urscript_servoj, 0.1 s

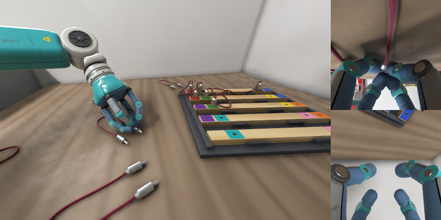R joints 42 95 -25 123 71 -82 59, 460 -457 207, 51 -23 -83, 81 -20 55, 35, tips 0 -24 123, 24 0 123, 0 24 123, -24 0 123. L joints 62 39 -64 88 -67 74 57, 394 57 21, -44 -55 -71, 87 -6 -50, 1, tips 0 10 121, 14 0 122, 0 -4 118, -5 0 118. Torso joints 366. Base. Head -3 32. Camera 167 -5 199, 85 -4 -52, -5 -100 0
servoj([0.7271, 1.6495, -0.4425, 2.1404, 1.2385, -1.4316, 1.0298]) # right
rq_move(185) # right
set_thumb([0.000, -0.024, 0.123]) # right
set_index([0.024, 0.000, 0.123]) # right
set_middle([0.000, 0.024, 0.123]) # right
set_ring([-0.024, 0.000, 0.123]) # right
servoj([1.0864, 0.6804, -1.1184, 1.5428, -1.1639, 1.2857, 0.9875]) # left
rq_move(253) # left
set_thumb([0.000, 0.010, 0.121]) # left
set_index([0.014, 0.000, 0.122]) # left
set_middle([0.000, -0.004, 0.118]) # left
set_ring([-0.005, 0.000, 0.118]) # left
set_torso([0.366])
set_base([0.000, 0.000, 0.0000])
set_head([-0.0524, 0.5501])

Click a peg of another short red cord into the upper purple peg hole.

servoj([0.7270, 1.6503, -0.4421, 2.1406, 1.2388, -1.4312, 1.0299]) # right
rq_move(186) # right
set_thumb([0.000, -0.025, 0.123]) # right
set_middle([0.000, 0.025, 0.123]) # right
servoj([1.1229, 0.7122, -1.0826, 1.5966, -1.1351, 1.3110, 0.9884]) # left
rq_move(255) # left
set_thumb([0.000, -0.022, 0.091]) # left
set_index([-0.030, 0.000, 0.072]) # left
set_middle([0.000, 0.030, 0.076]) # left
set_ring([0.030, 0.000, 0.076]) # left
set_base([0.000, 0.000, 0.0005])
